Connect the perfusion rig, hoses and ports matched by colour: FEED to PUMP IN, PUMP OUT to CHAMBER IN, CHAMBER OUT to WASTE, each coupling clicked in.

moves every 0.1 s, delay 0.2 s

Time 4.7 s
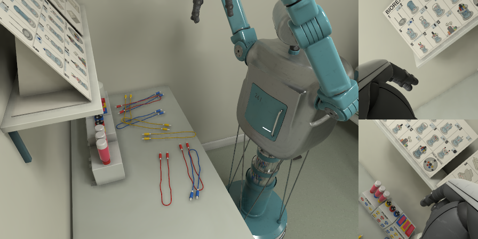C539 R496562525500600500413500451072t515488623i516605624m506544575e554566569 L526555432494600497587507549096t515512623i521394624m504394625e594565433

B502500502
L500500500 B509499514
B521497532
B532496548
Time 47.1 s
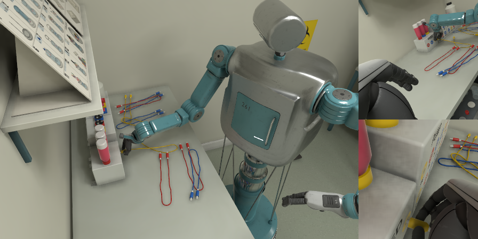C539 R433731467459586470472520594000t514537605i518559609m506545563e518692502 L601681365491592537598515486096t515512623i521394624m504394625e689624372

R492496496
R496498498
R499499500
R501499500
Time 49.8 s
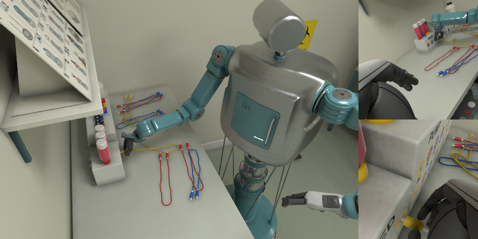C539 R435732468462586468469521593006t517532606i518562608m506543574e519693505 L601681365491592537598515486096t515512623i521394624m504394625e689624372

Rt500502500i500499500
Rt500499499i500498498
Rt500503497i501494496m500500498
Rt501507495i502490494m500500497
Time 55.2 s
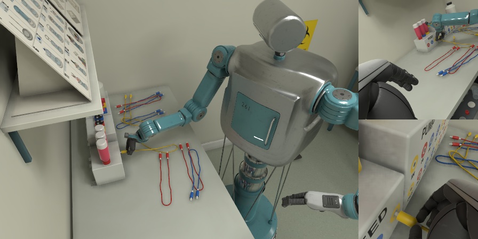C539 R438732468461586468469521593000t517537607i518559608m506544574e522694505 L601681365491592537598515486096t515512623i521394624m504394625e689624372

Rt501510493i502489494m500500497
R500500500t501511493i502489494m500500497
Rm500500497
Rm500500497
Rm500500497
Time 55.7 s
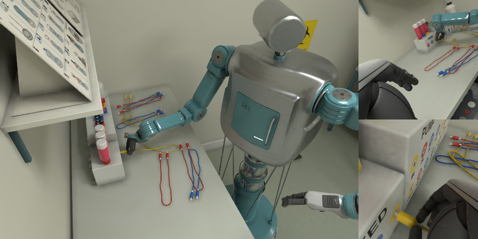C539 R438732468461586468469521593000t517536607i518558608m507544570e522694505 L601681365491592537598515486096t515512623i521394624m504394625e689624372

hold
R499500499m500500497
R497500499
R496499498m500500497
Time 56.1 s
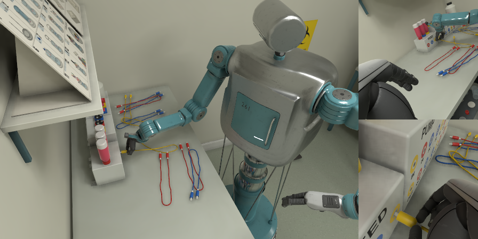C539 R438732468461586468469521593000t517536607i518558608m507544567e522694505 L601681365491592537598515486096t515512623i521394624m504394625e689624372

Rt502510495i502490495m500501498
hold
Rt502509495m500501499
Rt502510495
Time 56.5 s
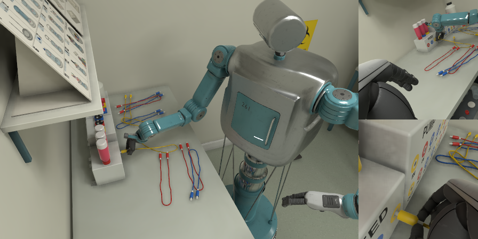C539 R438732468462587468469521593000t517539605i519555607m507545563e521694505 L601681365491592537598515486096t515512623i521394624m504394625e689624372

R496499498t502512493i502488493
R493498497t503515491i503485491
R491497496
R488496495
R486496494
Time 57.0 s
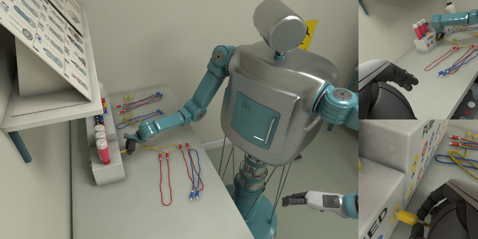C539 R438733468462587468470521593000t517541604i519554606m507545563e521694505 L601681365491592537598515486096t515512623i521394624m504394625e689624372

R485496493
R484496492
hold
R486495492
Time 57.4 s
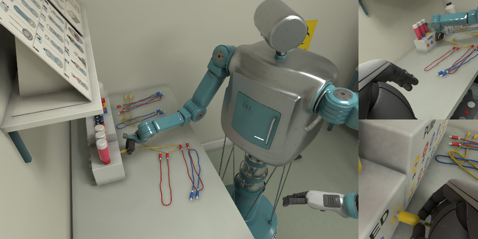C539 R437733469462587469470520593000t516541604i519555606m507545563e520693504 L601680365491593537598515486096t515512623i521394624m504394625e689624372

R490495494
R494496496
R497497496
R498497497
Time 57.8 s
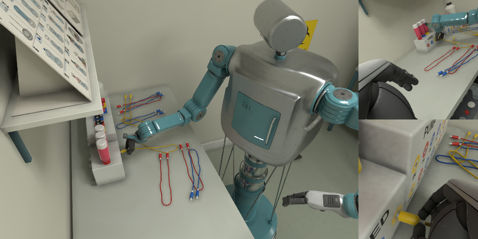C539 R437733468461586468470521593000t516541604i519555606m507545563e521694505 L601681365491592537598515486096t515512623i521394624m504394625e689624372

R498497497e496499502
hold
hold
hold
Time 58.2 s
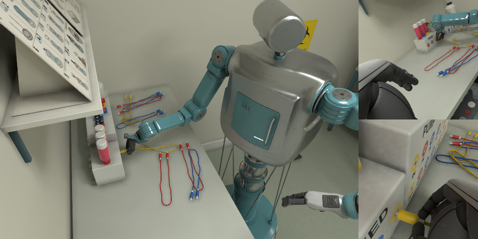C539 R438733468461586468469521593000t517542604i519554606m507545563e521694506 L601681365491592537598515486096t515512623i521394624m504394625e689624372

R494496497
R491496496
R487495494
R483494492
R481494491
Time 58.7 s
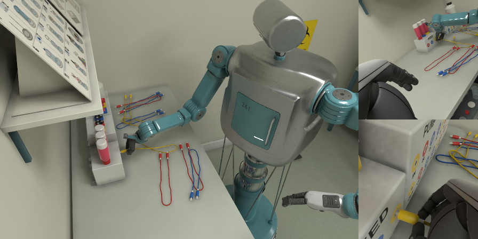C539 R438733468462587468470521593000t517542604i519554606m507545563e520694505 L601681365491592537598515486096t515512623i521394624m504394625e689624372

R481494491
hold
Rt506512494i503485491
R494490497t506513492i503485491
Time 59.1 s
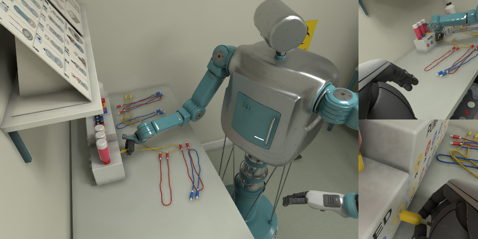C539 R436734468462587468470521593000t514543603i519554607m507545562e519693504 L601681365491593537598515486096t515512623i521394624m504394625e690624372

R500491499
R503492500t506515490i503484489
R504493501
hold
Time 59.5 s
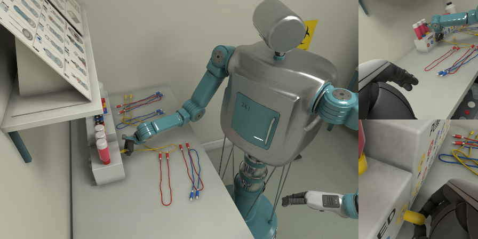C539 R436734467461586468469521593000t514543605i519552608m507545561e520694505 L600681365491592537598515486096t515512623i521394624m504394625e689624372

Rt507516489i504483487
R502494500
hold
R502494500t506517488i504483487
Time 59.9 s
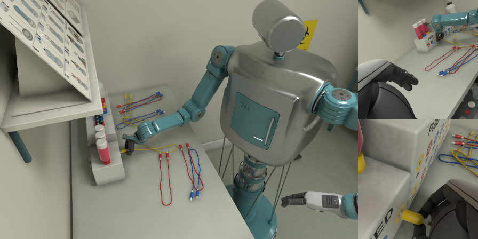C539 R437733468462587467469521593000t514544606i519552609m507545562e520694505 L600681365491592537598515486096t515512623i521394624m504394625e689624372

R501496500t506514489i504485488m500500502
R500499500500500500500t505503496i502495494
R500500500t504491500i499508498m500497508
Rt503486501i498513500m499499511
Rt503486502i498513500m499500512
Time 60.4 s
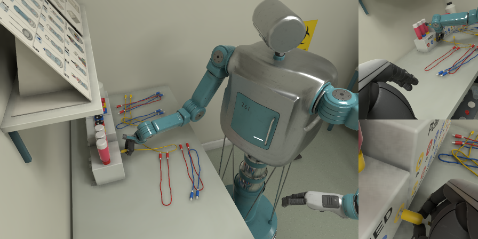C539 R437734468463587467469521593000t515542606i520554608m507544563e520694505 L601681365491592537598515486096t515512623i521394624m504394625e689624372

Rt501490501i498508499m499501510
Rt500497499i499502499m500501506
Rt500501499i500499500m500501504
Ri500497500
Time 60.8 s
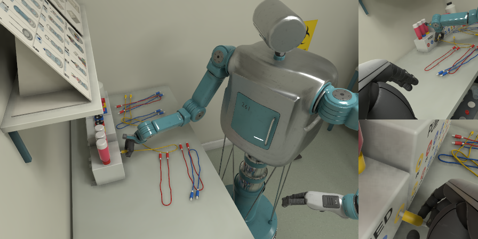C539 R437733468462587467469521593012t518528607i517567608m506543576e520694505 L601681365491592537598515486096t515512623i521394624m504394625e689624372

hold
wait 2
R499500500m500501500
R498498499m500500499
R497496499
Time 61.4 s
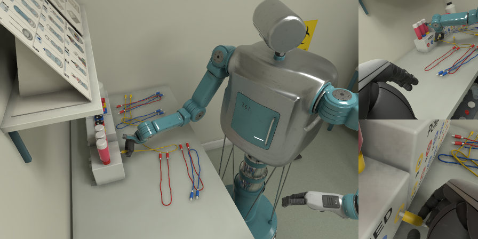C539 R437733468462587468469521593009t518530606i518565608m506544577e520694505 L601681365491592537598515486096t515512623i521394624m504394625e689624372

R497496499500500501500m500500499
R499497499m500500498
hold
hold
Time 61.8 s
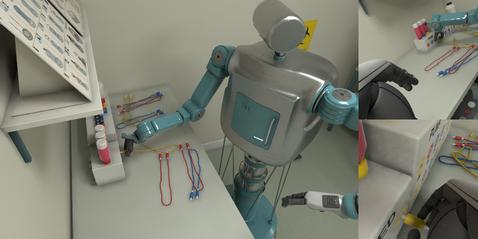C539 R436732467462586468469521593009t518530606i518564608m506544575e519693504 L601681365491592537598515486096t515512623i521394624m504394625e689624372

hold
R500502501t500505500i501495500
R500503501
Ri500501500
Ri499503500
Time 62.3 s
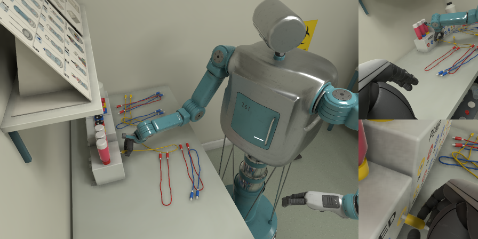C539 R436732468462586468469521593006t518532606i518562608m506544574e520693504 L601681365491592537598515486096t515512623i521394624m504394625e689624372

Rt500498499i500497499
Rt500502497i501492497m500500498
Rt501507496i502488495m500500497
Rt501509496i502490495m500500497
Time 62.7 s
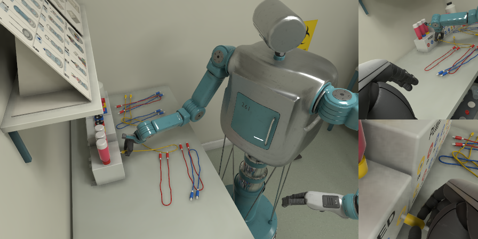C539 R436733468462586468469521593004t518534606i518561607m506544574e520693504 L601681365491592537598515486096t515512623i521394624m504394625e689624372

Rt501509496i502490496m500500497
Rt501509496m500500497
Rt501509496m500500497
Rm500500497
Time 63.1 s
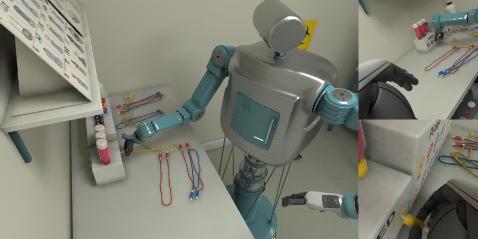C539 R436733468462586468469521593001t518535605i519558607m506544570e520693504 L601681365491592537598515486096t515512623i521394624m504394625e689624372

Rm500500497
R499499499501499498500t502516491i503483490m500500497
R499498499502498494500t503525483i505476482
R498497498502498493500t504526481i506475480m500501498
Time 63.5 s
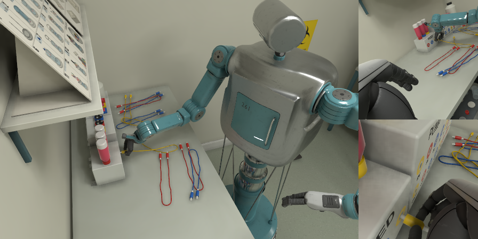C539 R436733468462587468469521593000t518535605i519558607m506544566e519693504 L601681365491592537598515486096t515512623i521394624m504394625e689624372

R496497497t504527480i506474479m500501498
R494498497
R493497496i507473479
R491497495
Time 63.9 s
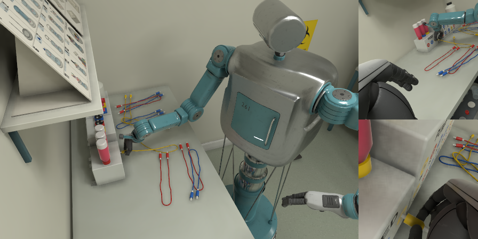C539 R436732468469590469469521593000t518536605i518558608m506545564e517692503 L601681365491592537598515486096t515512623i521394624m504394625e689624372

R490496494
R489496494
hold
hold
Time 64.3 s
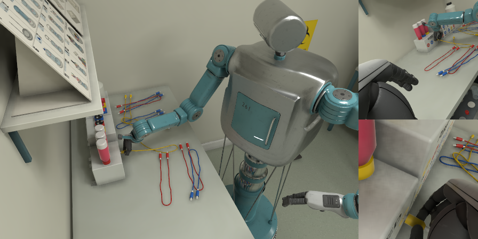C539 R435732467469590470469521593000t516537605i518559608m506545563e516691501 L601681365491592537598515486096t515512623i521394624m504394625e689624372

hold
R489496494
R487496493
hold
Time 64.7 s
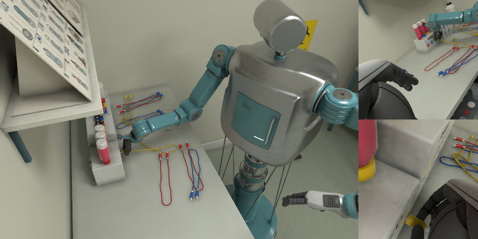C539 R435732467469590470469521593000t515537605i518559608m506545563e515691501 L601681365491592537598515486096t515512623i521394624m504394625e689624372

hold
hold
hold
hold
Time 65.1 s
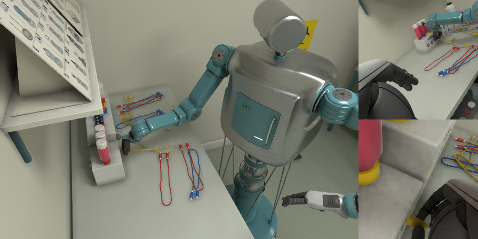C539 R433732467469590469469521593000t515538605i518559608m506545563e515690501 L601681365491592537598515486096t515512623i521394624m504394625e689624372

hold
R495498496
R498500498
R500501499
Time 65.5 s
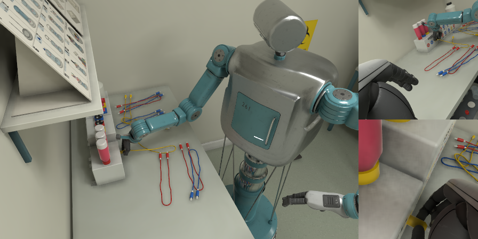C539 R433732467469590469469521593000t515538605i518559608m506545563e515690501 L601681365491592537598515486096t515512623i521394624m504394625e689624372

R501501500
R501501500
hold
hold
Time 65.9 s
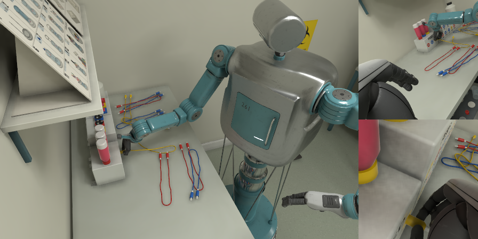C539 R434732467468590469468521592000t517537605i518559608m506545563e516691502 L601681365491592537598515486096t515512623i521394624m504394625e689624372

R499501499t504524483i506475481
R498501498t502512493i503487493
Rt500499500i500499500
R499500499i499500500
R502497500t499498500i496501499
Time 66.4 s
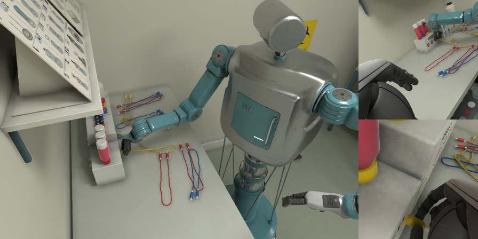C539 R434732467469590469469521593000t517537605i522559609m506545563e516691502 L601681365491592537598515486096t515512623i521394624m504394625e689624372

R508494502500499500500t500498500i499501499e503503508
R514488505501495500500t500496500i499503499
R516484508501488501500t501494501i499505498m500499505
R513486514502479501500i499504499m500498507
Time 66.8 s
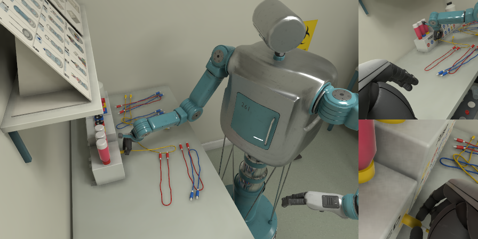C539 R437729468469590468466521592005t516533605i518562608m506545563e517692505 L601681365491592537598515486096t515512623i521394624m504394625e689624372

R508490520503470502500m500499507
R502495526502464503500m500500506
R497499529502462503500e503487566
R494501531502461503500
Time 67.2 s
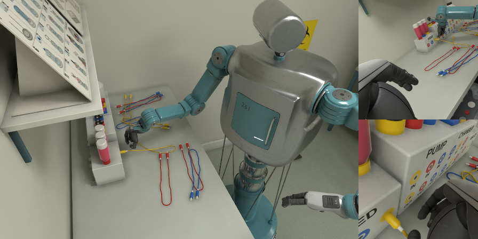C539 R441725474478590462438517576011t517529606i517566607m506543570e521694517 L601681365491592537598515486096t515512623i521394624m504394625e689624372

R493503532501461503500m500500501
R493505532500461504500m500500501
R493505531499462504500
R493506529499464504500
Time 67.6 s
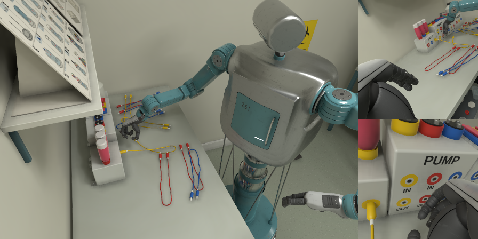C539 R439726488500591458404511524011t517529606i517566607m506543574e520683549 L601681365491592537598515486096t515512623i521394624m504394625e689624372

R493506527499466503500
R493507525498469503500
R494507522498471503500
R495509519498472503500
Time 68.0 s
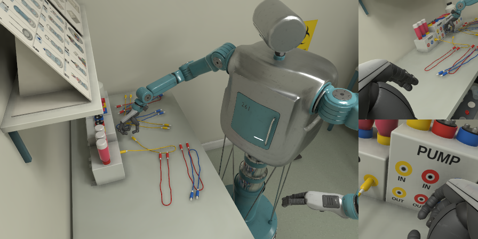C539 R437728498514591460402507480011t517529606i517566607m506543574e515670560 L601681365491592537598515486096t515512623i521394624m504394625e689624372

R498512513498472502500
R500517507497474502500
R502516501498481502500
R503513498499490501500
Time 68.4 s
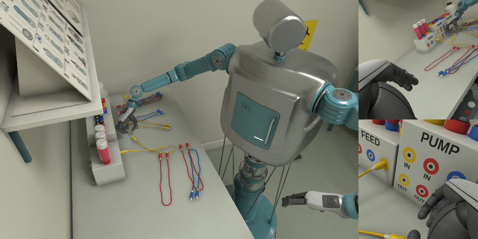C539 R436733505526590465417502444011t517529606i517566607m506543574e509668557 L601681365491592537598515486096t515512623i521394624m504394625e689624372

R502508499
R501503500501499500500
hold
hold
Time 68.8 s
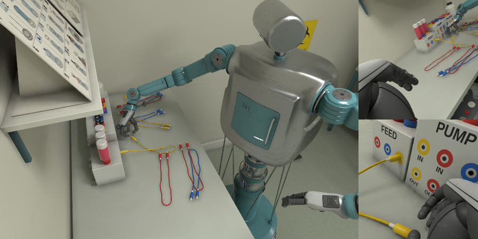C539 R437738505529590467425500433011t517529606i517566607m506543574e505672549 L601681365491592537598515486096t515512623i521394624m504394625e689624372

hold
R506506496
R511512492500501500500
R512515491
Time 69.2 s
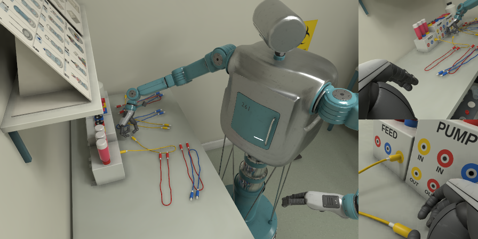C539 R438738505529590468426500433011t517529606i517566607m506543574e506672549 L601681365491592537598515486096t515512623i521394624m504394625e689624372

R508512492
R505509494
R503506497
R502504499
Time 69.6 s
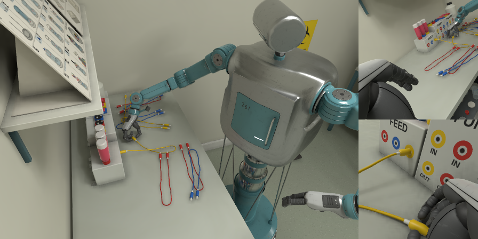C539 R441743501529590468425500434011t517529606i517566607m506543574e509675549 L601681365491592537598515486096t515512623i521394624m504394625e689624372

hold
Rm500501502
hold
Rm499501503
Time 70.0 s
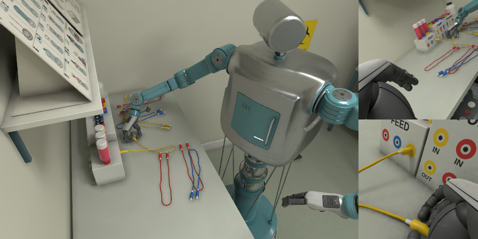C539 R442744501529590468425500434011t517529606i517566607m506543573e509675549 L601681365491592537598515486096t515512623i521394624m504394625e689624372

hold
Rt500501500i500499500
R502503499500501500500t500505500i500495500m500500502
R503503499500503500500
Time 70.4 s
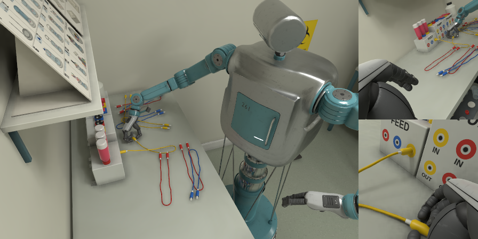C539 R441744501528590468425500434011t517529606i517566608m506544573e509675549 L601681365491592537598515486096t515512623i521394624m504394625e689624372

R503503498499504499500i500495500m500500501
R503503498499504499500t500498500i500495500
R503503498500503499500t500496500i500495500
Ri501495500m500500502
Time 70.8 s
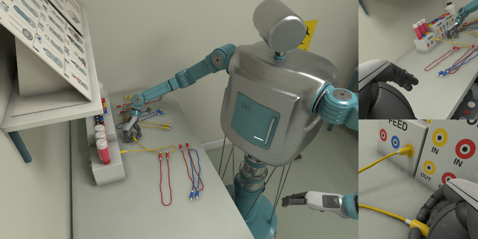C539 R442744501527590466422500437005t517533606i518561608m506544573e510675550 L601681365491592537598515486096t515512623i521394624m504394625e689624372

R502502500i501495500
Rt501500500i500499500
Rt500503499i500499498m500500501
Rt501505498i501497497m500500498
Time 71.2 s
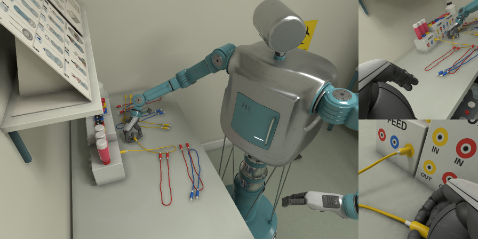C539 R442744500527590466421500438006t517529606i519556609m506544573e511675551 L601681365491592537598515486096t515512623i521394624m504394625e689624372

R501500501t500506498i501495497m500500497
R501498501m500500497
R500494500m500500497
R499492500t500501499i500496499m500500497
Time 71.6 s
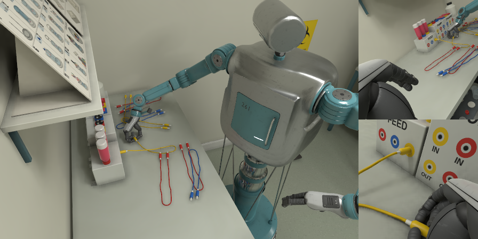C539 R443744501527590466421501438002t518533606i519556607m506544570e511675551 L601681365491592537598515486096t515512623i521394624m504394625e689624372

R499494500t500500499i500497499m500500497
Rm500500497
R500499500i501496498m500500499
hold
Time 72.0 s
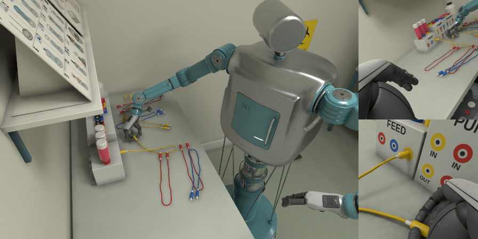C539 R442741501527590466421500439003t518532606i518557608m506544567e511674552 L601681365491592537598515486096t515512623i521394624m504394625e689624372

hold
R501500500
R506501501
R513500503
